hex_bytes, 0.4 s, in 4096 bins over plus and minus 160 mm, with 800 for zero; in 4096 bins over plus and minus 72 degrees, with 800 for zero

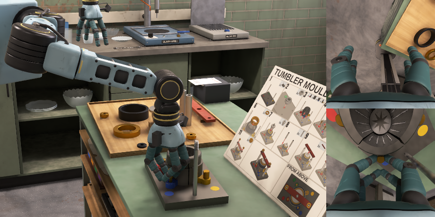R 14 514 1012, 2 100 -1, 85 -2 -52, 10, tips 19 -12 130, 19 13 131, -19 5 128, -19 -5 128. L -268 329 1760, 0 100 0, 68 0 -73, 112, tips 19 66 131, 19 -66 131, -19 -66 131, -19 66 131. Base. Camera 576, 0 32 95, 100 -1 0

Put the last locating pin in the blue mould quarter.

80280086E800800800FFF800800800800800800800800800800800800800800800800800800000800800800800800800800800800800800800800800800
